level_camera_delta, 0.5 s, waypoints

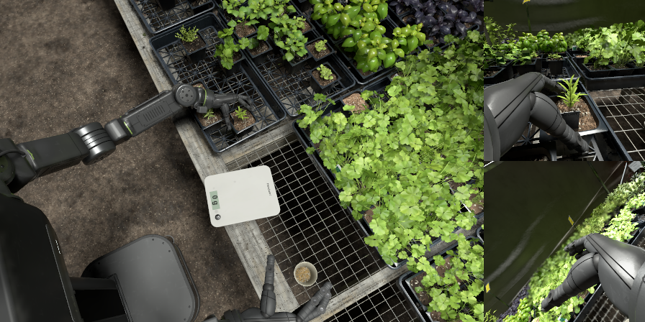R 93 561 19, 44 9 89, 90 -5 -44, 81, tips 13 -10 103, 18 89 104, 3 90 105, -11 90 102, -24 88 86. L -1 927 518, 55 72 -42, -74 19 -64, 81, tips 12 14 102, 17 -82 106, 3 -86 105, -10 -92 101, -24 -85 87. Camera 1007, 0 93 36, 100 0 0

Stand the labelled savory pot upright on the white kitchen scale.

R500501500500500500500 L500500500t500498501i500499499m500500500r500500500l501507503
